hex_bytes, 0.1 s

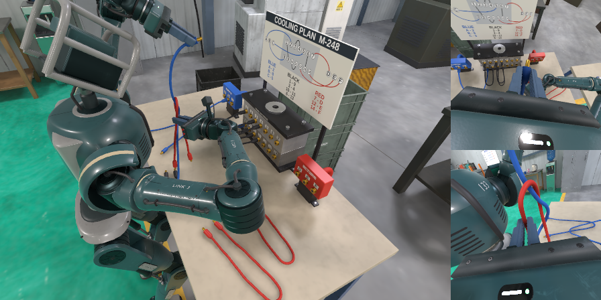R -158 488 700, -81 17 57, 58 1 82, 7. L -94 233 716, 81 57 10, 10 2 -99, 16. Base. Camera 808, 0 67 75, 100 -1 0

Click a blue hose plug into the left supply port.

800800800800800800F5A800800800800800800FF0800800800
